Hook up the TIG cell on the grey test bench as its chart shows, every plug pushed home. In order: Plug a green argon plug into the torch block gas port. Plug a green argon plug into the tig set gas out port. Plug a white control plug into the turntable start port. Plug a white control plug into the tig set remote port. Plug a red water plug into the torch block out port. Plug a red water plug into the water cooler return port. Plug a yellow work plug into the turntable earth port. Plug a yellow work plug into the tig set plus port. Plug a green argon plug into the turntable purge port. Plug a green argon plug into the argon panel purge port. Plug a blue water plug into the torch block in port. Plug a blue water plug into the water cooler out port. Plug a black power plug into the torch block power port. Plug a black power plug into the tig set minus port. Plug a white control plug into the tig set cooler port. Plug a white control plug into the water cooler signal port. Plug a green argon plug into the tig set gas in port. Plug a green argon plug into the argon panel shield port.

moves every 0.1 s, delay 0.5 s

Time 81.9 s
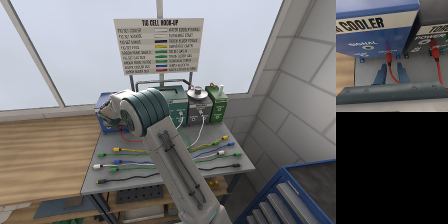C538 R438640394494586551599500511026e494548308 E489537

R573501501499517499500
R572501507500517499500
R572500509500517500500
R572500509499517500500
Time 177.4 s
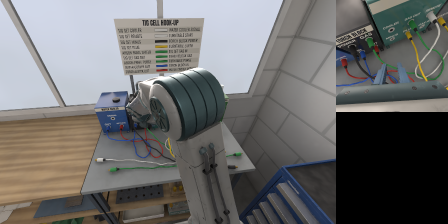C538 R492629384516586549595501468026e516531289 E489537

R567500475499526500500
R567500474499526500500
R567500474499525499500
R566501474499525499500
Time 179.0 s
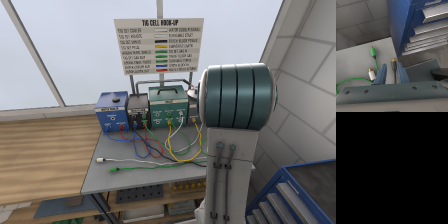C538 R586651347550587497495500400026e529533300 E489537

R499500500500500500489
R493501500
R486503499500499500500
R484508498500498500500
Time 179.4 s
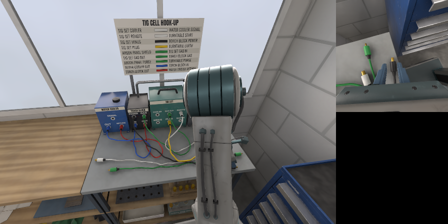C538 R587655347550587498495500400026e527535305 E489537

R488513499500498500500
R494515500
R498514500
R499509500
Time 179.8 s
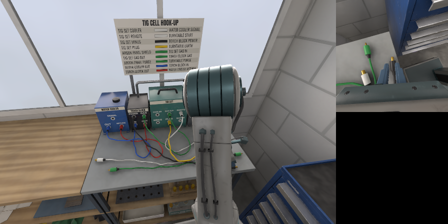C538 R583656347550587498496500400015e525535304 E489537

R500505500
hold
R500500500500500500513
hold
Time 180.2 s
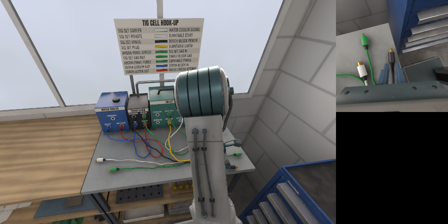C538 R580661346550586499497500400015e522538309 E489537

hold
hold
R501500500
R503500499
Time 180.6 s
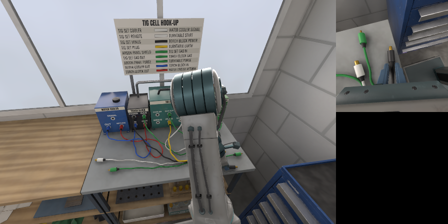C538 R580663346550586499497500400015e521538310 E489537

R506500499
R507500500
R508500500
R507500500
R507500500500500500497
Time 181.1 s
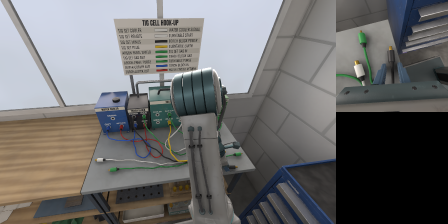C538 R580663346550586499497500400028e521538310 E489537

R507500500
R507501500
hold
R502500500
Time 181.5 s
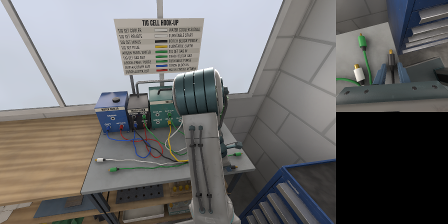C538 R583663346550586499497500400028e523539311 E489537

hold
hold
R500500500500500500475
hold
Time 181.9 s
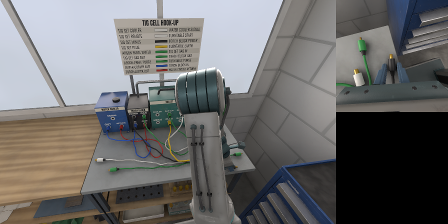C538 R586663346550587499497500400025e524539312 E489537

hold
hold
hold
hold
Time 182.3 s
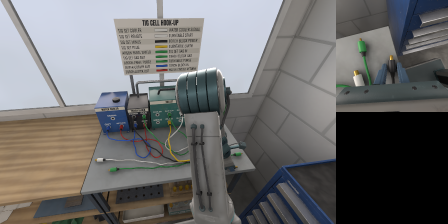C538 R586663346550586499497500400025e524539312 E489537

R495485500
R490469502500499500500
R483455504500495500500
R477450508500490500500
R470449513500483500500
R466452515499477500500
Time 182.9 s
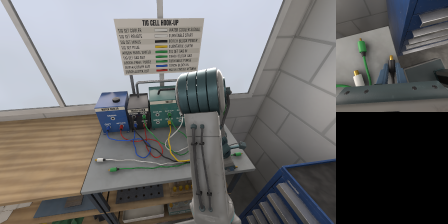C538 R586661346550586499497500400017e524538309 E489537

R460459518499474500500
R454467520500473500500
R447476521500473500500
R444485520500473500500
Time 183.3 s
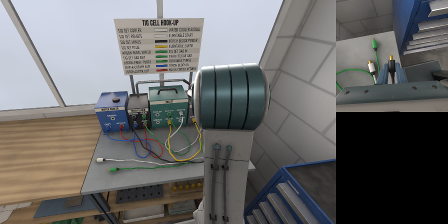C538 R576641350550587507512501401017e531528286 E489537

R442493519500473501500
R441498519500473501500
R441501520500474501500
R441504522500474501500
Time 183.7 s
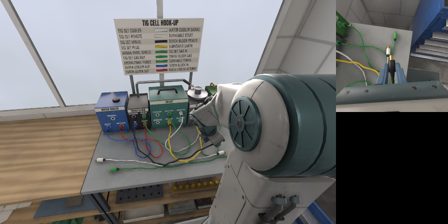C538 R557626357544586524549500413017e538525271 E489537

R444508526500473500500
R447513530500473500500
R451517535500473501500
R457521538500473501500
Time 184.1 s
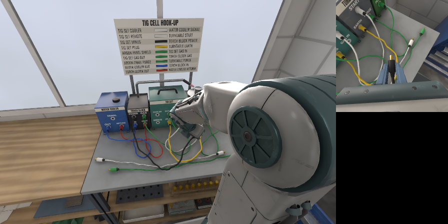C538 R532624365531587539579500438017e536526272 E489537

R463526541501473501500
R467530542501474501500
R473533543500480501500
R480534542500488501500
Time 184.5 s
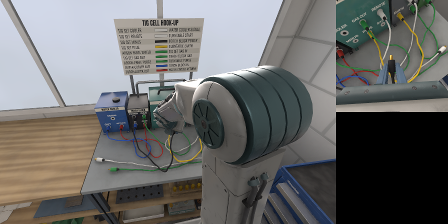C538 R509629377514587548596499474017e525528282 E489537

R487530535501494501500
R494524525
R499513513
R501505505
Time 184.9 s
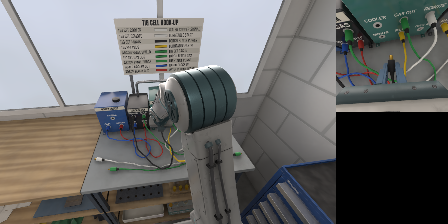C538 R493643397495587549599500511017e518535301 E489537

hold
hold
hold
R501500502
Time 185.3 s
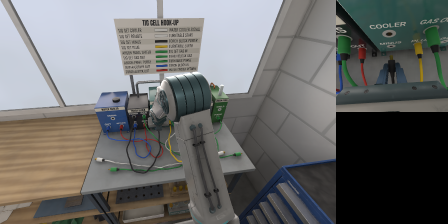C538 R490652406492586550599500515017e515542314 E489537

R501500505502500500500
R500500507
R500500506502500500500
R500500506
R500500506
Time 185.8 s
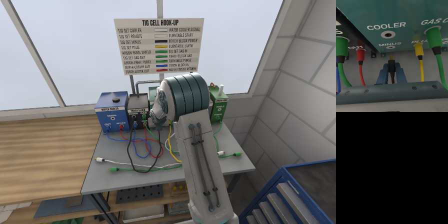C538 R490652406492586550599500515017e515543315 E489537

R499500506
R499501506
R500502505
R500503505
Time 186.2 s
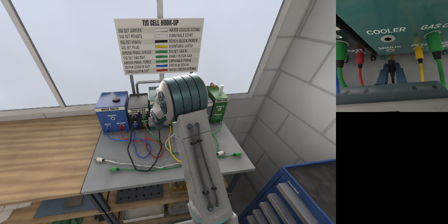C538 R490652409492585552599500515017e514544316 E489537

R500502505
R499501505
R499500507
R498500510
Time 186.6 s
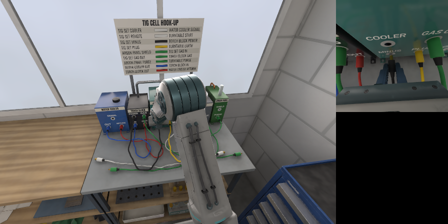C538 R490652411492585552599500515017e514545318 E489537

R498500512
R498500514
R500501502501500500500
R500501502502500501500
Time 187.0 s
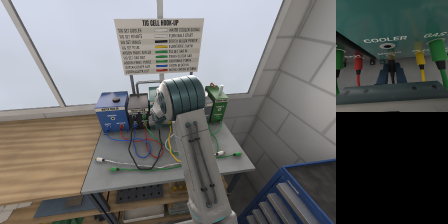C538 R490653412493586551599500514017e514546319 E489537

hold
hold
hold
hold
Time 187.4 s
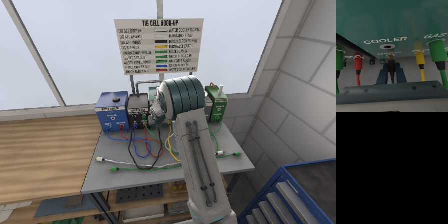C538 R490653413493586550599499514017e514546320 E489537

R501501500
R501501499
R501501498
R501500499
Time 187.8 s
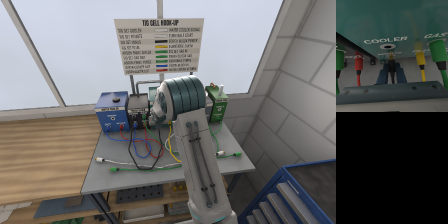C538 R490653412492586551599500515017e514546319 E489537

hold
R500499500
R499500500
hold
R499500499
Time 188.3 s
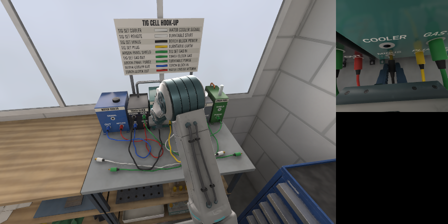C538 R490653411493585551599500514017e514545318 E489537

R498499498
R498499499
R499499502
R499500505
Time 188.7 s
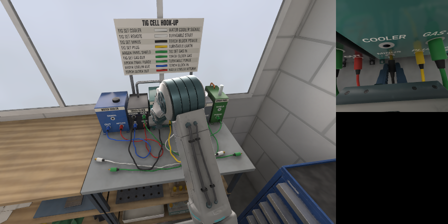C538 R490653411493585551599500514017e514545318 E489537

R500500506
R500500506
R499501507
R499500508
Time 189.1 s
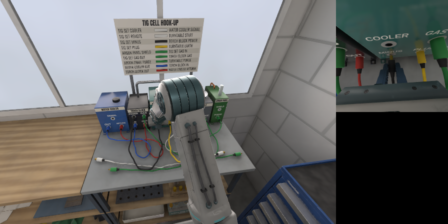C538 R489653411493585551599500514017e513545318 E489537

R498500508
R498500509
R498500510
R498501511
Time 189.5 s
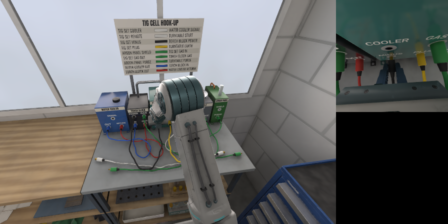C538 R489653413493586551599500514017e514546320 E489537

R498501512
R498501510
R498501511
R498501512
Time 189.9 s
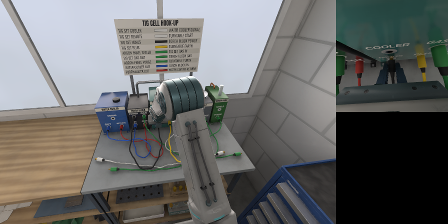C538 R489653415493586550599500514017e514547321 E489537

R500501502500500500500
R499501502501500501500
hold
hold
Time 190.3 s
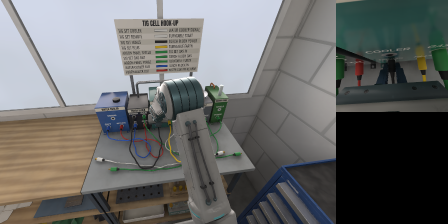C538 R489653416493586550599500514017e514548322 E489537

hold
hold
R500500500500500500500
hold
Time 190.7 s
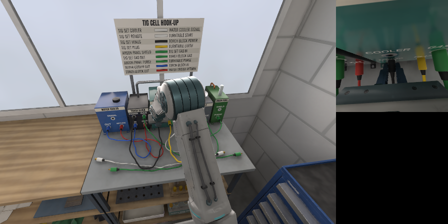C538 R489653415493586550599500514017e514547321 E489537

hold
hold
R500500500500500500512
hold
hold
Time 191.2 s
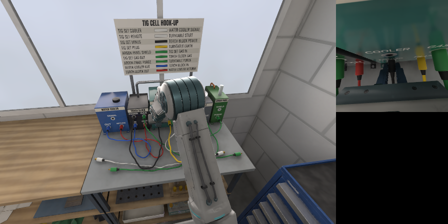C538 R489653415493586550599500515017e515547321 E489537

hold
R500500500500500500497
R500491495502500500500
R499479488
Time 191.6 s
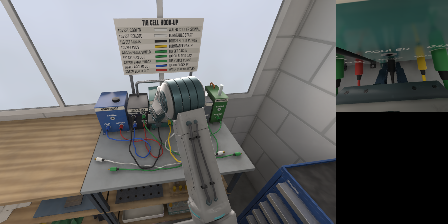C538 R489653415493586550599500515029e515547321 E489537

R495467477501497501500
R490461469500493500500
R479463461499485500500
R466470457499479500500
R456479458499476500500
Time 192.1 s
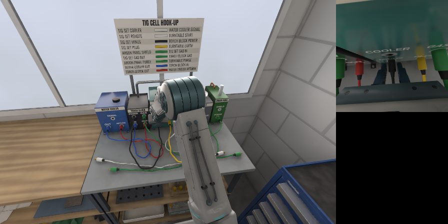C538 R489650413492586551599500515026e515544317 E489537

R447487461499474500500
R441493464499474500500
R439496467500474500500
R438499468500474500500
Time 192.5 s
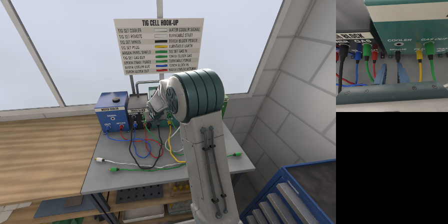C538 R482635399484586549595500530026e523535304 E489537

R439501468499474500500
R440503467499475500500
R442506465499475500500
R447515464499475500500
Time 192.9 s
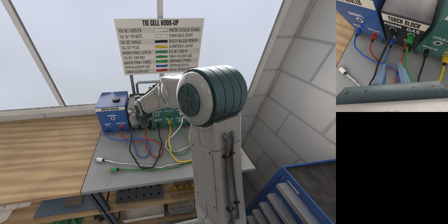C538 R460630383468586540578500562026e524534301 E489537

R455527466499475501500
R469539474500480501500
R482546484500487501500
R493544492500493500500
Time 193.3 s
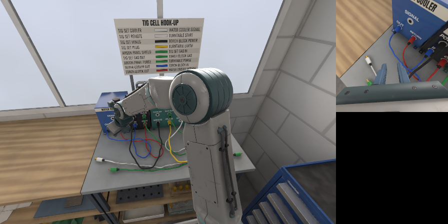C538 R431631367456587523546500589026e519538308 E489537

R498535498
R500520500
hold
hold
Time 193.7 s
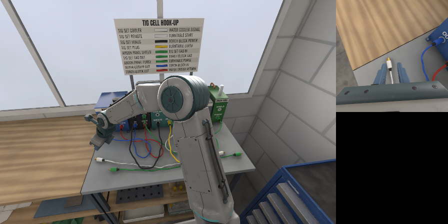C538 R418643356451587510520500598026e512547320 E489537

R501500500
hold
R499505500500499500500
R497510500500498500500
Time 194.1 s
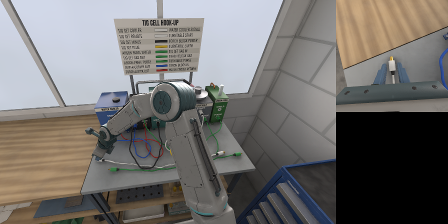C538 R417656355451587508516500599026e509551324 E489537

R497514500500498500500
R499514500
R500511500
R500507500
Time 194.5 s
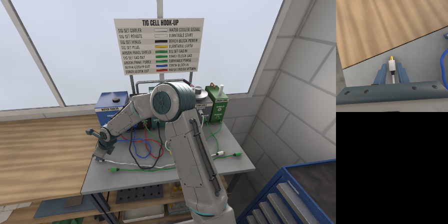C538 R416657355451587507515500599026e509552324 E489537

R500503500
hold
hold
R500501500500500500474
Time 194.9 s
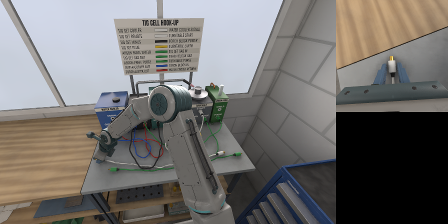C538 R416662355450587507514500599026e507555327 E489537

hold
R500501499
hold
hold
hold
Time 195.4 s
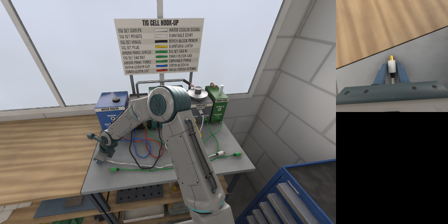C538 R416663355450586507514500599024e507555327 E489537

R504487499
R509472499
R517456500500504500500
R523449502500508500500
R530445503500516500500
R538447505499522500500
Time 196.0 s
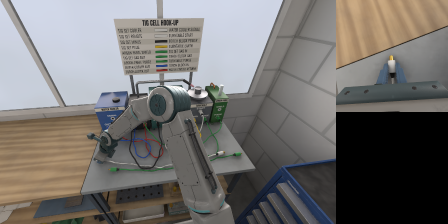C538 R416661354450587507514500599017e508554326 E489537

R547455506499525499500
R555465509500526499500
R562477511500526499500
R566488512500526499500
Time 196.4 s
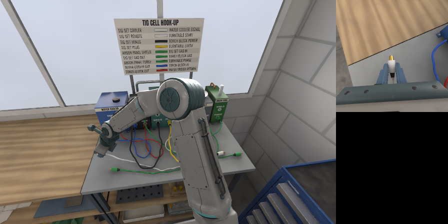C538 R426641355451586513526500596017e518541313 E489537

R567497516500526500500
R565503522500526500500
R560508532500526499500
R552512543500526499500
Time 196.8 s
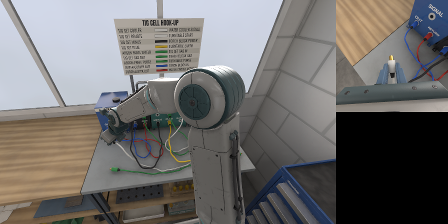C538 R445626358458586528556500583017e527529291 E489537

R541516552500526499500
R531518557500525499500
R521519557500518499500
R513518554501511499500
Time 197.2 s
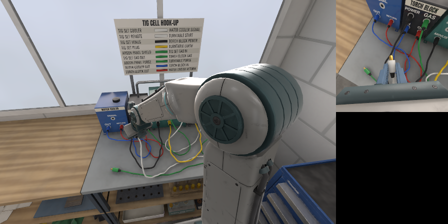C538 R472625366471586541583501555017e531527283 E489537

R506514544501506500500
R500511533
R499506518
hold
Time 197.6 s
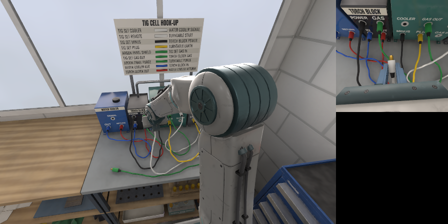C538 R488632388489587548598500522017e527532298 E489537

hold
R499500500
hold
hold
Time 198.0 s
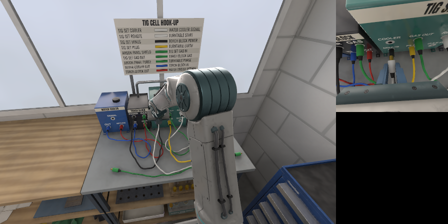C538 R491637405493587549599500514017e524538310 E489537

hold
R500499501
R499497502
R499496504
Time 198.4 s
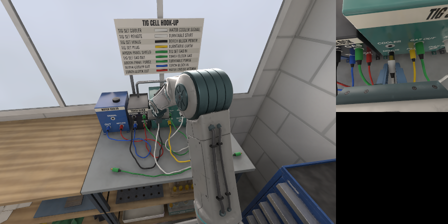C538 R491637406493587549599500514017e524538310 E489537

R499495504501500500500
R499496504
R498497505501499500500
R499499506
